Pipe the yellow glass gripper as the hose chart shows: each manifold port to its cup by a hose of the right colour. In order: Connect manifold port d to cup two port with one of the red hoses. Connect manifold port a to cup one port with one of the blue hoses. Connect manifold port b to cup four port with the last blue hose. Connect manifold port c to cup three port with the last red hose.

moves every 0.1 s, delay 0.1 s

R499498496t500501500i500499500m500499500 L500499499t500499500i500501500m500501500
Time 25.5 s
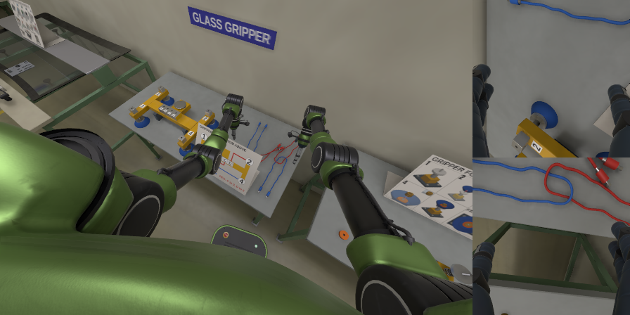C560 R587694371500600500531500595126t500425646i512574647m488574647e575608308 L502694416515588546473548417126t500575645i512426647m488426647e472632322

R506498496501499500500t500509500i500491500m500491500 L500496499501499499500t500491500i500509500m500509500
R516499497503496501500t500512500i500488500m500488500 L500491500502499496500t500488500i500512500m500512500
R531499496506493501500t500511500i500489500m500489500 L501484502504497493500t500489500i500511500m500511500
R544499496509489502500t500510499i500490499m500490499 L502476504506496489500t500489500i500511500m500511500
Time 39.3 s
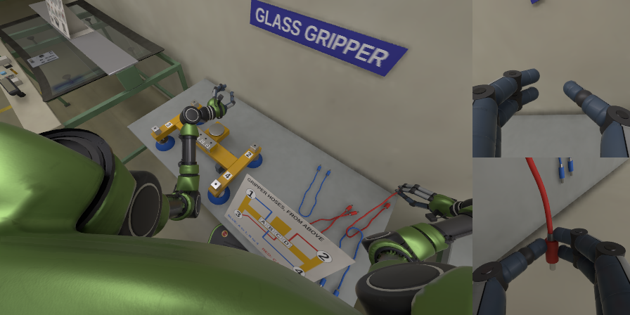C560 R678661302457554573456417535007t500487643i512510646m488513646e613636244 L490625411538495592584544468027t500522645i512479646m488479646e452654286

R497423488539497501500
R494423489537498501500
R492423490534499502500
R489423492530500503500
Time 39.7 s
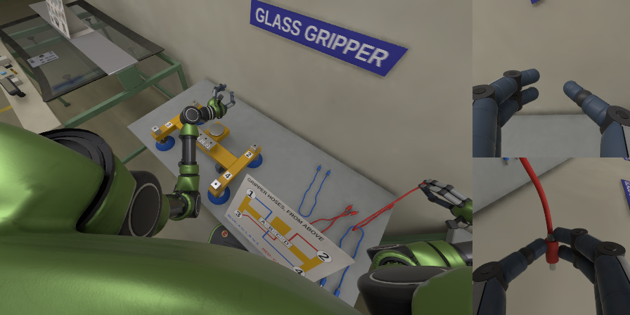C560 R677637299455522587456410500007t500487643i512510646m488513646e614637238 L490625411538495592584544468027t500522645i512479646m488479646e452654286

R487423493527501505500
R483424495524501507500
R481424496522501509500
R478425497520500511500
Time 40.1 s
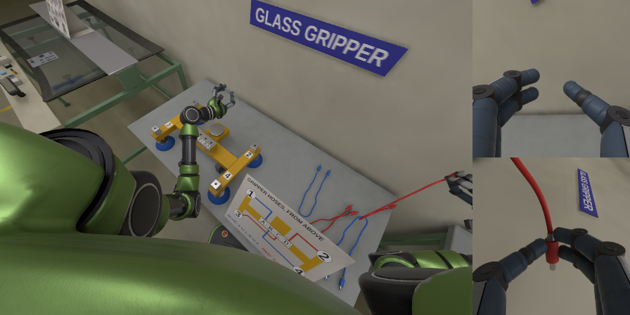C560 R672610298456493589462411474007t500488643i512510646m488513646e613638235 L490625411538495592584544468027t500522645i512479646m488479646e452654286

R476425498517500512500
R473426498515500515500
R471427497512501517500
R468428496510501521500
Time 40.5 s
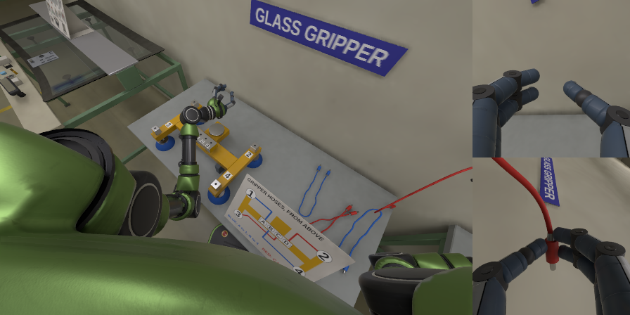C560 R665590297459475587474411462007t500488643i512510646m488513646e613638234 L490625411538495592584544468027t500522645i512479646m488479646e452654286

R466429496508501524500
R463431496505501529500
R461433496501502533500
R461439498498503538500
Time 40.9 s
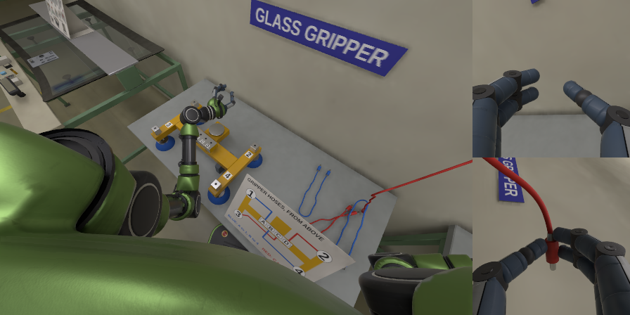C560 R655568296470459586498410457007t500488643i512510646m488513646e613638234 L490625411538495592584544468027t500522645i512479646m488479646e452654286

R463444500495504542500
R468446504493506544500
R472445509491507545500
R475442515490507546500
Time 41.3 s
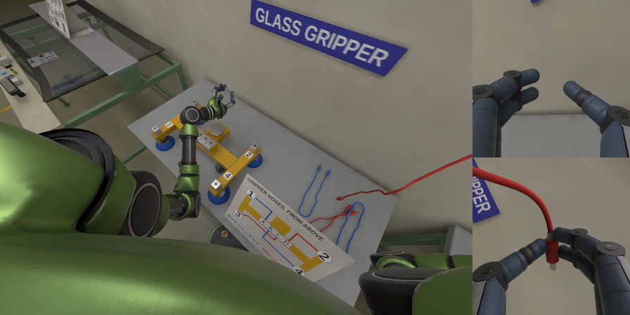C560 R646551298495457590535415462007t500488643i512510646m488513646e616636235 L490625411538495592584544468027t500522645i512479646m488479646e452654286

R476440521491507546500
R476439526492506546500
R475440528493505546500
R474443528494503546500
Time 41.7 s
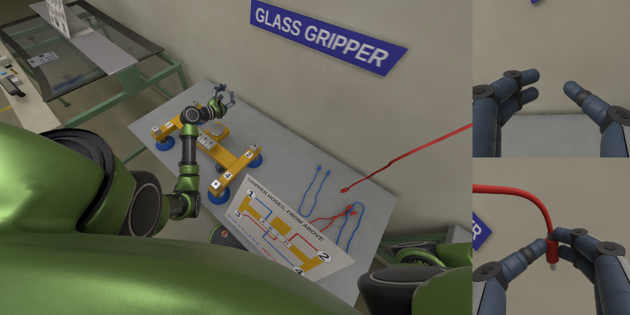C560 R640533305519470593569437465007t500488643i512510646m488513646e627623243 L490625411538495592584544468027t500522645i512479646m488479646e452654286

R473447526495502545500
R473453523496501542500
R473459519496500538500
R474467515497499532500
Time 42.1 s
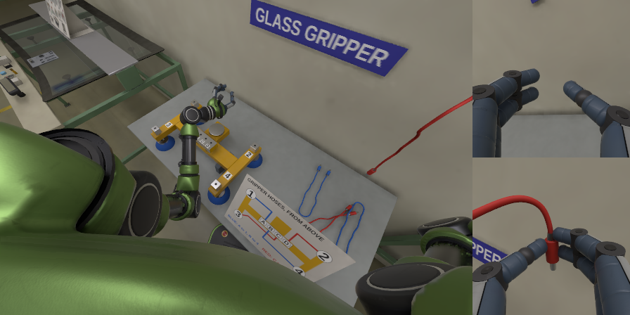C560 R632517314532489594591476467007t500488643i512510646m488513646e636606255 L490625411538495592584544468027t500522645i512479646m488479646e452654286

R476473512497498527500
R480479509498498521500
R484484506499498516500
R489490503
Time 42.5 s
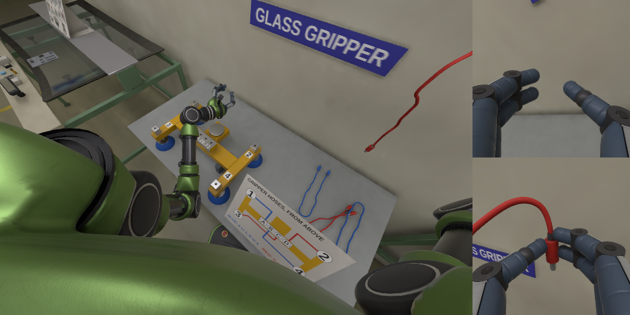C560 R627511317531498595595495469007t500488643i512510646m488513646e638596262 L490625411538495592584544468027t500522645i512479646m488479646e452654286

hold
hold
hold
hold
